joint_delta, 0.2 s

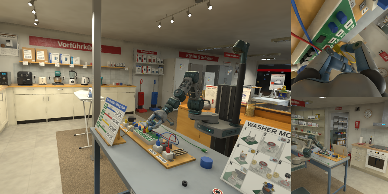R joints 14 -34 20 120 15 -9 14, 745 59 92, 78 1 -63, 63 3 78, 0, tips 0 21 129, 17 0 155, 0 -19 96, -16 0 155. Torso joints 554. Base. Camera 1295 1003 467, -47 -87 -15, -88 47 5

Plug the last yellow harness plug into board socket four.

R509498500502482495493500t500508492i482500490m500495502r518500490 B500500500
